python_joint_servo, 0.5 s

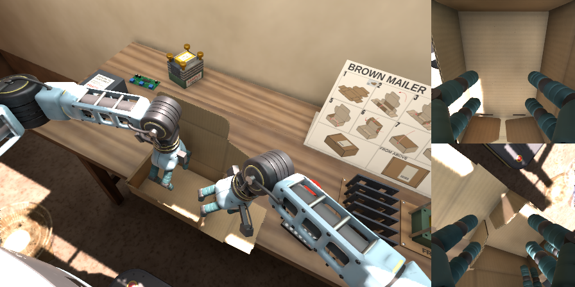R joints 109 60 -112 123 -70 65 108, 388 -138 953, -6 35 -93, -61 73 31, 56, tips 18 -36 131, 19 36 131, -19 36 131, -19 -36 131. L joints 83 21 -84 101 -95 94 77, 422 12 933, -1 -1 -100, 100 -3 -1, 55, tips 18 36 131, 19 -36 131, -19 -36 131, -19 36 131. Torso joints 675. Base. Camera 172 -205 1512, 55 22 -81, 43 -90 5
right.servo_j([1.909, 1.048, -1.952, 2.141, -1.230, 1.133, 1.887])
right.gripper.move(0.056)
right.move_thumb(0.018, -0.036, 0.131)
right.move_index(0.019, 0.036, 0.131)
right.move_middle(-0.019, 0.036, 0.131)
right.move_ring(-0.019, -0.036, 0.131)
left.servo_j([1.452, 0.372, -1.473, 1.758, -1.664, 1.633, 1.344])
left.gripper.move(0.055)
left.move_thumb(0.018, 0.036, 0.131)
left.move_index(0.019, -0.036, 0.131)
left.move_middle(-0.019, -0.036, 0.131)
left.move_ring(-0.019, 0.036, 0.131)
torso.move(0.675)
base.move(0.000, 0.000, 0.000)

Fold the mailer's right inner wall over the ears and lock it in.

right.servo_j([1.811, 1.820, -2.196, 2.184, -1.029, 0.918, 1.763])
left.servo_j([1.331, 0.339, -1.587, 1.678, -1.807, 1.498, 1.324])
left.move_middle(-0.019, -0.036, 0.132)
base.move(0.000, 0.000, -0.001)
